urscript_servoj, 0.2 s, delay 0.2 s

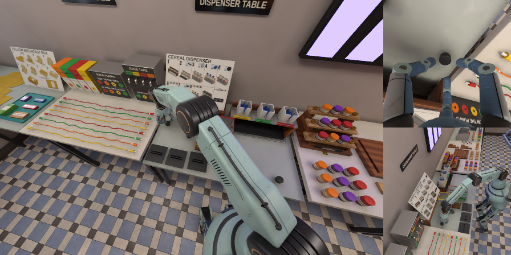R joints -30 61 51 -8 54 -37, 605 340 52, 14 2 -99, 33 94 6, 46, tips 0 -34 146, 26 15 145, -26 15 145. Torso joints 280. Base. Camera 45 205 720, 58 -4 -81, -7 -100 0
servoj([-0.5154, 1.0635, 0.8919, -0.1450, 0.9427, -0.6435])
rq_move(172)
set_thumb([0.000, -0.034, 0.146])
set_index([0.026, 0.015, 0.145])
set_middle([-0.026, 0.015, 0.145])
set_torso([0.280])
set_base([0.000, 0.000, 0.0000])

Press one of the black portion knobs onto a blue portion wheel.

servoj([-0.4918, 1.1855, 0.7149, -0.1276, 0.9831, -0.7131])
rq_move(154)
set_thumb([0.000, -0.036, 0.147])
set_index([0.031, 0.018, 0.146])
set_middle([-0.031, 0.018, 0.147])
set_base([0.000, 0.000, 0.0001])
